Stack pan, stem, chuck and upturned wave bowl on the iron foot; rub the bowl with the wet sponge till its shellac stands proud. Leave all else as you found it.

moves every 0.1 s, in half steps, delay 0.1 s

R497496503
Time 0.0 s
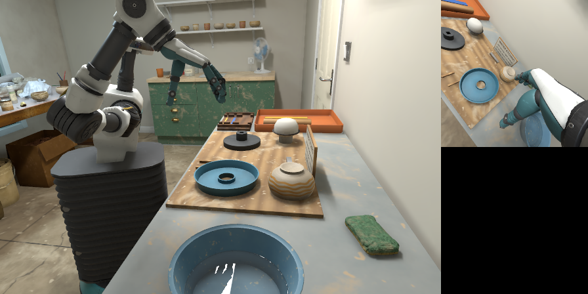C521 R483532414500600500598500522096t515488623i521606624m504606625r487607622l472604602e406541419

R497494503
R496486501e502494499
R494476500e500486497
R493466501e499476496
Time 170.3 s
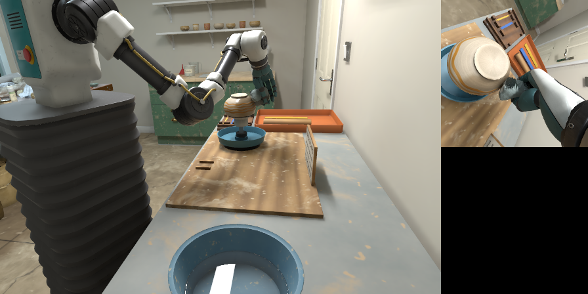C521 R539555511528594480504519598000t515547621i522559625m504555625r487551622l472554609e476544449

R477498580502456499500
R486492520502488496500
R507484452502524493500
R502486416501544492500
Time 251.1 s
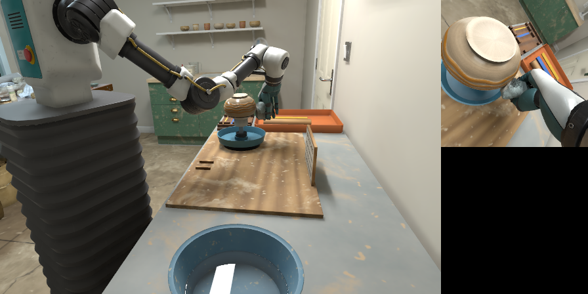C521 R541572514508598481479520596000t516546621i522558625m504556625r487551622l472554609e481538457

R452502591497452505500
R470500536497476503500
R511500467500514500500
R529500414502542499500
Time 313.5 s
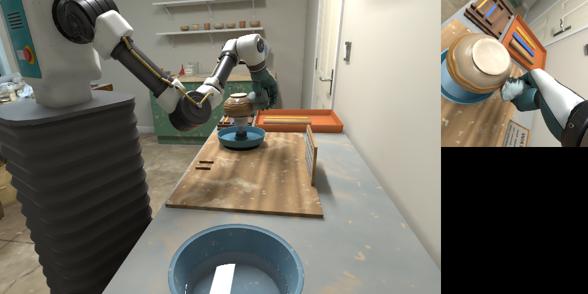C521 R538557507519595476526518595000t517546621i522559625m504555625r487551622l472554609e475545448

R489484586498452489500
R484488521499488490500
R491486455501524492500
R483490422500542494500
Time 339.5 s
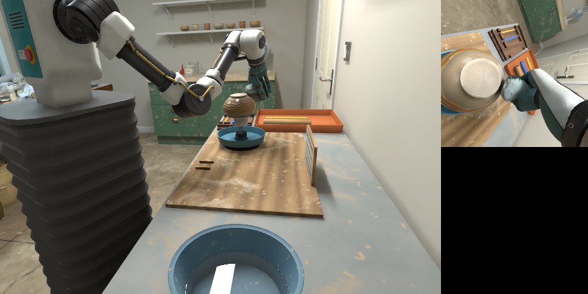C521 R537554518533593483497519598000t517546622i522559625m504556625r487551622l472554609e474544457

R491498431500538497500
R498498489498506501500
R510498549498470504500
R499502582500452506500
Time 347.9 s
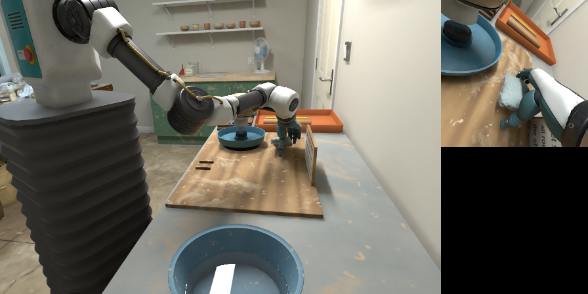C521 R552594488500600500538500592096t513480618i521617617m504616619r486615617l471614595e478540422

Rt502494496i500502499m500504498r501506496
Rt503503501i500495503
Rt501507504i500494503
Rt501505503i500497502m500499500
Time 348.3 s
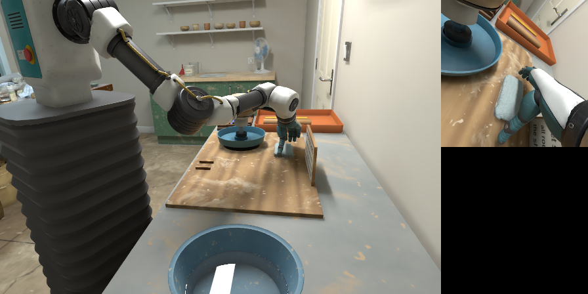C521 R552594488500600500538500592096t515469612i521623613m504622616r488622612l472615594e478540422

hold
hold
hold
hold
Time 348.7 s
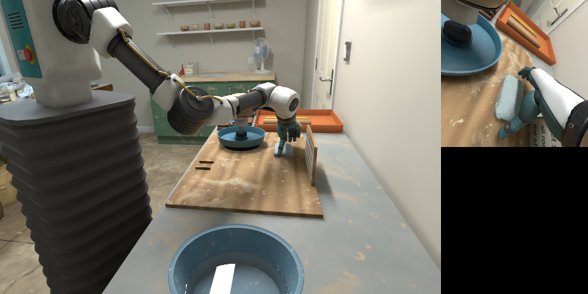C521 R552594488500600500538500592096t515473614i521621615m504621616r488622612l472615594e478540422

hold
hold
R497498500
hold
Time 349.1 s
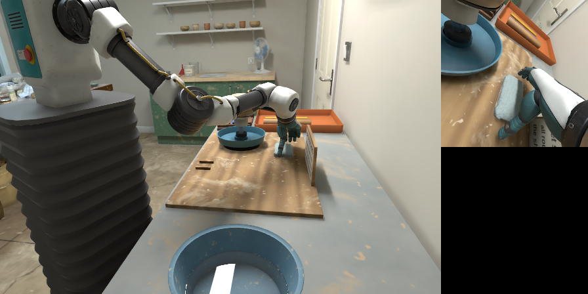C521 R552594488500600500538500592096t515473614i521621615m504621616r488622612l472615594e478540422

hold
R498500501
hold
hold
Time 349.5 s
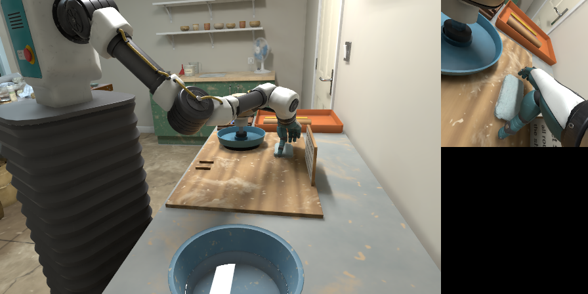C521 R552595488500600500538500592096t515473614i521621615m504621616r488622612l472615594e477540422

R497498500
hold
hold
hold
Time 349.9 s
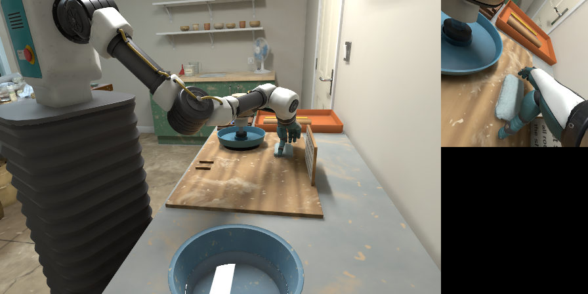C521 R552595488500600500538500592096t515473614i521621615m504621616r488622612l472615594e477540422

hold
hold
hold
hold
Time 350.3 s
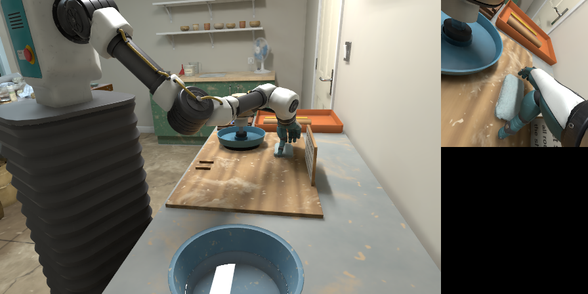C521 R552595488500600500538500592096t515473614i521621615m504621616r488622612l472615594e477540422

hold
R497494500
R497478500
R497460500
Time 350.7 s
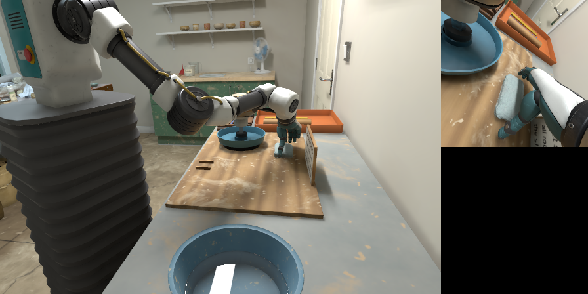C521 R552595487500600500538500592096t515473614i521621615m504621616r488622612l472615594e477540422

R498444501
R497440500
R496448501
R497464503
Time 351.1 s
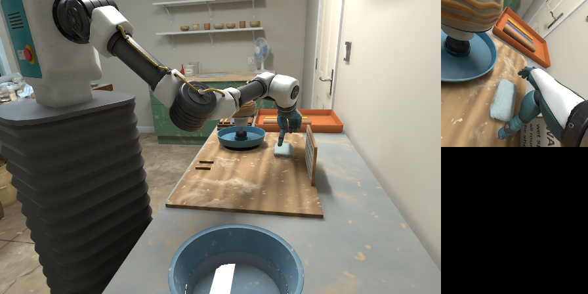C521 R552584487500600500538500592096t515473614i521621615m504621616r488622612l472615594e480537418

R498478501
R498484501
hold
hold
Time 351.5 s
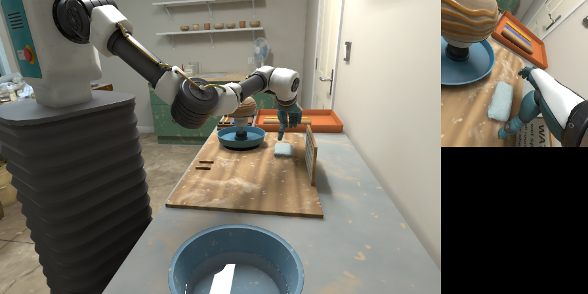C521 R552580488500600500538500592096t515473614i521621615m504621616r488622612l472615594e481534416

hold
hold
R501518502500492500500i500499501r500499501l499502498
R504540505500484500500t500503502i500497502m500499501
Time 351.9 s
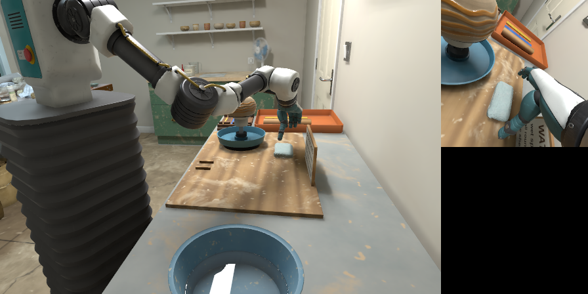C521 R553581488500600500536500593096t515473614i521621615m504621616r488622612l472615594e481535417

R502552506500482500500t500501500i500499500m500501500
R500552506500486500500m500499501
R498544504500492500500t500499500
R498534501499496498500
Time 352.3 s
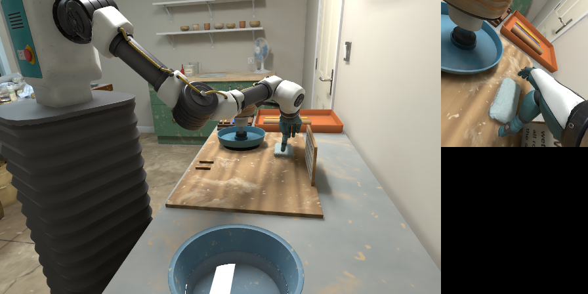C521 R553593489499600500527500596096t515475615i521620615m504621616r488621613l472615594e480538425

R497520500
R497510500
hold
R497498500
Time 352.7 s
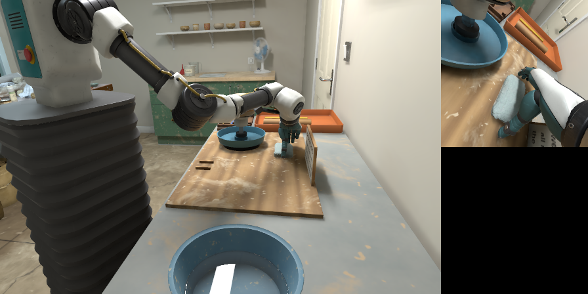C521 R553596489500600500526500597096t515474615i521620615m504620617r488621613l472615594e480539427

hold
hold
Rt500503501i500496503m500494504r500494504l500494505
Rt500513507i500490507m500488507r500488508l500489508
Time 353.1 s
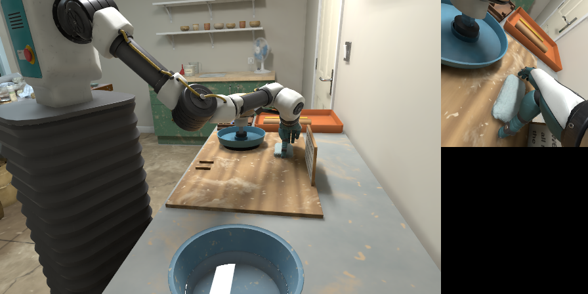C521 R553597489500600500526500597096t515474615i521620615m504620617r488621613l472615594e479540427

Rt500512507i500489507m500488507r500488508l500490507
Ri500488507m500490505r500494503l500494504
Rt500504502i500495503m500495502r500494502
Rt500505502i500495502m500495501
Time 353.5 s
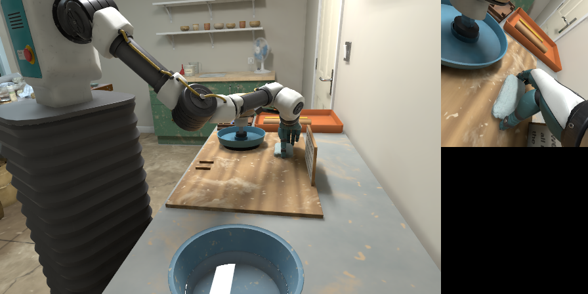C521 R553596489500600500526500597096t515485622i521607624m504608624r488608621l472604603e479539427

Rt500513504i500495502r500495501l500498501
Rt501525505i500489503m500493501
Rt501535504i500483504m500489502r500497500l500498501
R497498500t501532502i500482504m500488502r500495500l500497502
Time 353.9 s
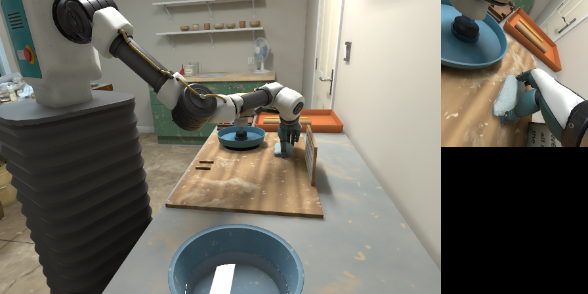C521 R553596489500600500526500597090t515498626i521602625m504605625r488603622l472602604e479539426

R497498500t501527500i500484503m500488501r500494500l500496502
R498500501t501520498i500489501m500492500r500495500l500496502
R498498501t501516497i500491500m500495499r500496500
R497496503t501512497i500492499m500496500r500496500l500497501
